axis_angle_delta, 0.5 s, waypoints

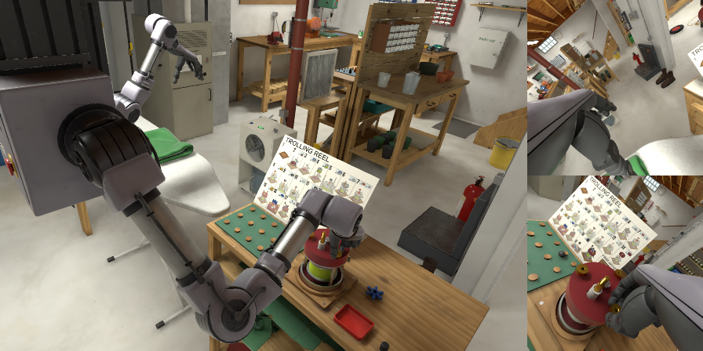R 515 -419 158, -1 0 -100, 95 32 -1, 14, tips 15 34 123, 22 60 125, 5 65 125, -11 40 61, -27 37 55. L 592 425 416, 0 0 -100, -100 0 0, 96, tips 15 12 123, 26 -105 124, 5 -106 125, -16 -106 122, -40 -102 103. Base. Camera -148 -771 805, 61 60 -51, 73 -68 7

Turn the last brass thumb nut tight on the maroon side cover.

right position: 0.2 0.0 0.0; rotation: 0.00 0.00 -1.00 59.5; gripper: 0.1; thumb: 0.0 0.1 0.0; index: 0.0 0.0 0.0; middle: 0.0 -0.1 0.0; ring: 0.0 0.0 -0.2; little: 0.0 0.0 -0.2
left position: 0.0 0.0 0.0; thumb: 0.0 0.0 0.0
base: 0.0 0.0 0.0
